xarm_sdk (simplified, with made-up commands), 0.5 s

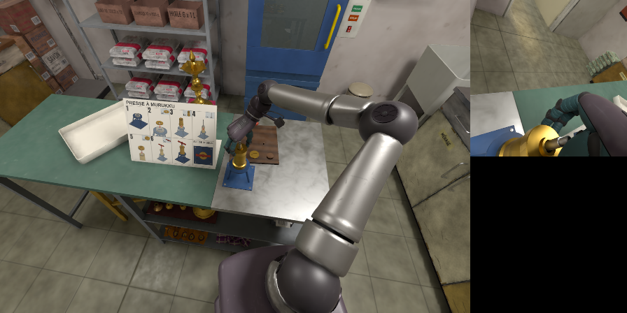R 529 74 200, 4 2 -100, -44 90 0, 51, tips 16 12 124, 24 77 125, 6 78 125, -10 42 56, -22 41 51. Base. Head -6 52. Camera 18 145 811, 61 -6 -79, -10 -99 0
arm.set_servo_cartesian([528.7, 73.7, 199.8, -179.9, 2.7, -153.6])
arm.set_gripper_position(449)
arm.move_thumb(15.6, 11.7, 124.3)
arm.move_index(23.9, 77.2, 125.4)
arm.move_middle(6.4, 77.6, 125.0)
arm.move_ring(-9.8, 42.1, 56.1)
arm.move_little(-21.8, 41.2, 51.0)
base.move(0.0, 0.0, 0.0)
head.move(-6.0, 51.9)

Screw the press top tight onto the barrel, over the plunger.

arm.set_servo_cartesian([530.0, 73.2, 199.1, -179.7, 2.9, -210.3])
arm.set_gripper_position(319)
arm.move_thumb(17.0, 36.9, 120.1)
arm.move_index(23.0, 64.9, 123.5)
arm.move_middle(6.2, 65.4, 122.0)
arm.move_ring(-9.9, 41.6, 56.7)
arm.move_little(-21.1, 40.4, 51.7)
